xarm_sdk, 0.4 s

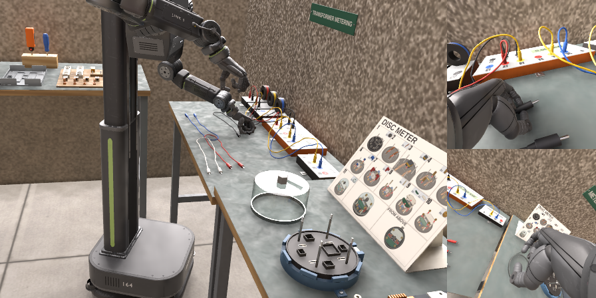R 396 -343 352, 0 0 -100, 98 17 0, 12, tips 14 22 91, 14 57 92, 5 37 62, -8 34 55, -18 33 50. L 419 217 -2, 29 -44 -85, -84 -54 0, 4, tips 15 -27 90, 15 -50 92, 5 -36 62, -9 -34 55, -18 -33 50. Base. Camera 539 -1632 731, -11 91 -40, 98 16 8
right.set_servo_cartesian([395.7, -342.9, 351.7, 179.7, 0.0, 100.0])
right.set_gripper_position(127)
right.move_thumb(14.3, 22.1, 90.7)
right.move_index(14.3, 56.7, 91.8)
right.move_middle(5.4, 36.7, 62.2)
right.move_ring(-8.0, 33.6, 55.4)
right.move_little(-17.9, 32.6, 50.0)
left.set_servo_cartesian([418.8, 216.7, -2.0, -179.7, -31.7, -57.3])
left.set_gripper_position(42)
left.move_thumb(14.9, -26.7, 90.1)
left.move_index(15.5, -50.1, 91.6)
left.move_middle(5.1, -36.4, 62.1)
left.move_ring(-8.5, -33.8, 55.3)
left.move_little(-18.2, -32.8, 50.0)
base.move(0.0, 0.0, 0.0)

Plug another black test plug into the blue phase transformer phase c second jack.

right.set_servo_cartesian([395.9, -342.8, 351.7, 179.8, 0.0, 100.0])
right.set_gripper_position(124)
right.move_thumb(14.3, 21.4, 90.6)
right.move_index(14.9, 56.7, 91.7)
right.move_middle(5.4, 36.8, 62.3)
right.move_ring(-8.0, 33.5, 55.4)
right.move_little(-17.8, 32.6, 50.1)
left.set_servo_cartesian([419.1, 216.7, -2.5, -179.7, -31.7, -57.3])
left.set_gripper_position(0)
left.move_thumb(14.9, -30.8, 88.2)
left.move_index(16.5, -42.6, 88.9)
left.move_middle(5.1, -36.4, 60.2)
left.move_ring(-8.5, -33.8, 53.3)
left.move_little(-17.2, -32.8, 48.0)
base.move(0.1, -0.1, 0.0)
